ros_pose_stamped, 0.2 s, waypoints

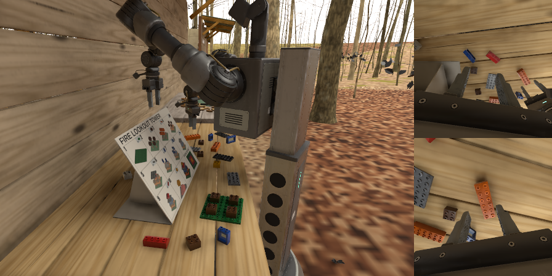R 483 -142 844, 0 0 -100, 86 -52 -1, 50. L 527 106 1013, 0 0 -100, 21 -98 0, 50. Base. Camera -317 880 1237, 53 -78 -34, -83 -56 1
right_pose: {position: {x: 0.4831, y: -0.1420, z: 0.8436}, orientation: {x: -0.871, y: -0.491, z: 0.001, w: 0.002}}
right_gripper: {position: 0.0495}
left_pose: {position: {x: 0.5267, y: 0.1062, z: 1.0128}, orientation: {x: -0.994, y: -0.105, z: -0.002, w: 0.001}}
left_gripper: {position: 0.0495}
base: {forward: 0.0000, left: 0.0000, turn_left: 0.000}

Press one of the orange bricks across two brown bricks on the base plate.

right_pose: {position: {x: 0.4894, y: -0.1458, z: 0.8252}, orientation: {x: -0.863, y: -0.504, z: -0.001, w: 0.001}}
right_gripper: {position: 0.0500}
left_pose: {position: {x: 0.5097, y: 0.1062, z: 0.9889}, orientation: {x: -1.000, y: -0.018, z: 0.001, w: 0.000}}
base: {forward: 0.0000, left: 0.0000, turn_left: 0.001}
